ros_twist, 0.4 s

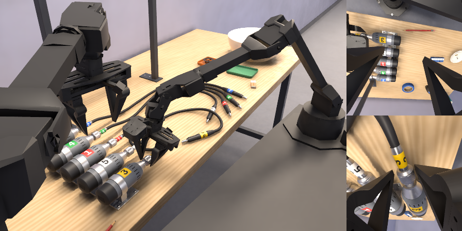R 365 13 47, 11 27 -96, -99 -7 -13, 36. L 303 186 284, 1 4 -100, 0 100 4, 66. Camera -145 470 613, 57 -63 -53, -75 -66 0

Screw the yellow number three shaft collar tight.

right_twist: {linear: {x: -0.010, y: -0.006, z: -0.006}, angular: {x: 0.13, y: -1.12, z: -0.04}}
right_gripper: {position: 0.036}
left_twist: {linear: {x: 0.000, y: 0.000, z: 0.000}, angular: {x: 0.00, y: 0.00, z: 0.00}}
left_gripper: {position: 0.066}
